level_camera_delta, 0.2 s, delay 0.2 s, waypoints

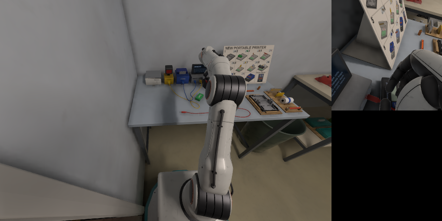R 356 506 814, -11 92 38, 99 10 4, 5, tips 24 48 155, 25 86 156, 9 62 105, -14 57 93, -30 56 85. Base. Camera 562, 0 73 68, 100 0 0

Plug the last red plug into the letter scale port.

R495495495500501500505t500496500i499503500m500500500r500500500l500500499 B501500500
